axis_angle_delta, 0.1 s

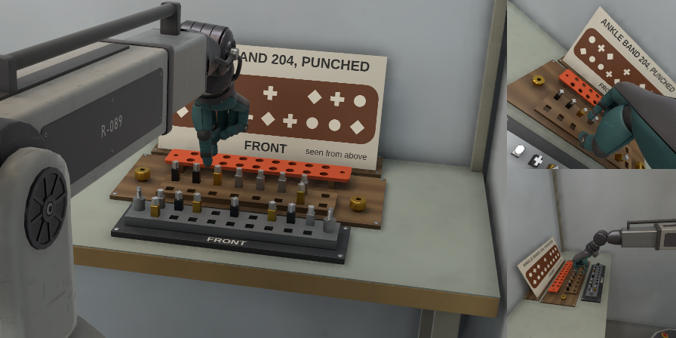R 723 231 89, 0 0 -100, 93 36 0, 9, tips 15 28 122, 15 67 123, 6 36 87, -9 32 78, -19 32 70. Base. Camera -280 -465 604, 78 48 -41, 53 -84 3

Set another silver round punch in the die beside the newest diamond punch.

position: 4.9 -1.1 -0.6; rotation: -0.23 -0.92 -0.33 0.2; gripper: 0.9; thumb: 0.0 0.0 0.0; index: 0.0 0.0 0.0; middle: -0.1 0.0 0.0; ring: 0.0 0.0 -0.1; little: 0.0 0.0 0.1
base: 0.0 0.0 0.0
